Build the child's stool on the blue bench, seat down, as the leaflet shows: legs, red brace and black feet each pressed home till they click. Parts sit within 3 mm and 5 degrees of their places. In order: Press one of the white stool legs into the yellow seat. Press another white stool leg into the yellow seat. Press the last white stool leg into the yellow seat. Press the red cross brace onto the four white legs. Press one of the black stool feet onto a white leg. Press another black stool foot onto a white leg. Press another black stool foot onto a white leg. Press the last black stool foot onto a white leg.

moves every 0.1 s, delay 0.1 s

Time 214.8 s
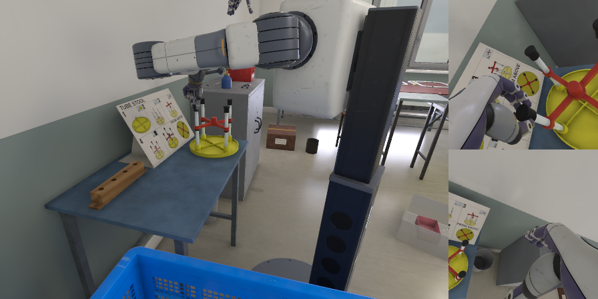C524 R514473578500600500422500563096t515488623i521606624m504606625r487607622l472604602e600474567 L466573539500600502535502406018t515470624i524437625m505437624r490457556l478458551e448515437

L500489500t500511500i500489500m500489500r500501502l500501501
L500482499t500523500i500477500m501477500r500503503l501503503
L500474495t500519500i499479500m501479500r500502506l500501504
L499470489499500500500t500510500i500490500m501490501r500501504l500501503e494481492
L499471476i499500500m500500501l500499504e489482479
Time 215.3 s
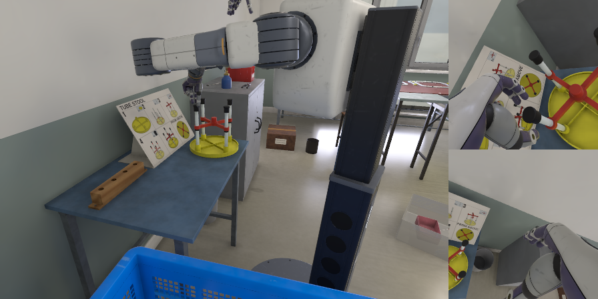C524 R514473578500600500422500563096t515488623i521606624m504606625r487607622l472604602e600473567 L466565538500600501536501407063t515491624i524413625m506413625r490460560l478460554e446510435

L499476464t500499500i500503500r500500502l501501504e487484471
L500481455499500499500m500502500l501501504e486488463
L499482454r500500502
L500485458r500500502
L500488465499500500500r500500502
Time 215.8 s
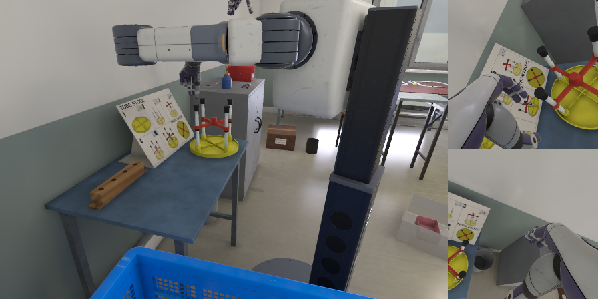C524 R514473577500600500422500563096t515488623i521606624m504606625r487607622l472604602e600474567 L465554519500600500536500407060t515491624i523416625m506416625r490460564l479461559e440504418

L500492474r500500502
L500495483
L500497491
hold
hold
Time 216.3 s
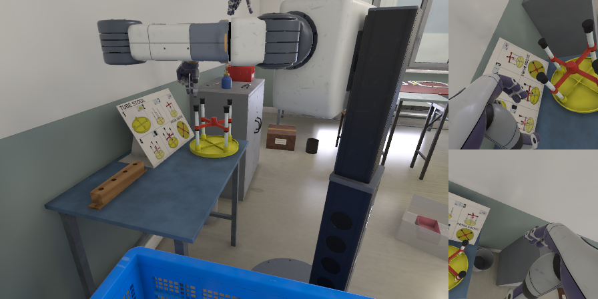C524 R514473577500600500422500563096t515488623i521606624m504606625r487607622l472604602e600474567 L465550509500600500536500407060t515491624i523416625m506416625r490460566l479461560e439502410

hold
hold
hold
hold
hold
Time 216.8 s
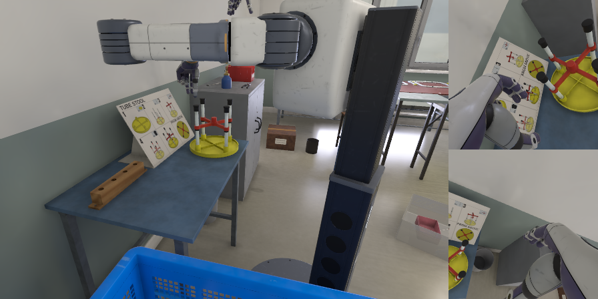C524 R514473578500600500422500563096t515488623i521606624m504606625r487607622l472604602e600474567 L465550509500600500536500407060t515491624i523416625m506416625r490460566l479461560e439502410

hold
hold
hold
hold
hold
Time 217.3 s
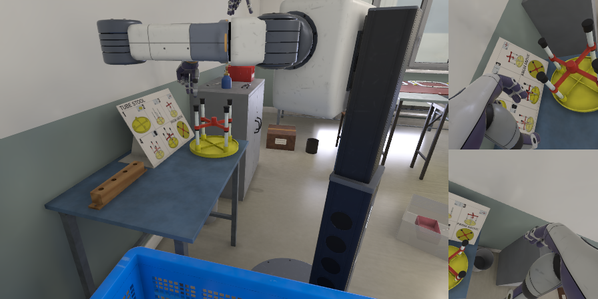C524 R514473578500600500422500563096t515488623i521606624m504606625r487607622l472604602e600474567 L465550509500600500536500407060t515491624i523416625m506416625r490460566l479461560e439502410

done
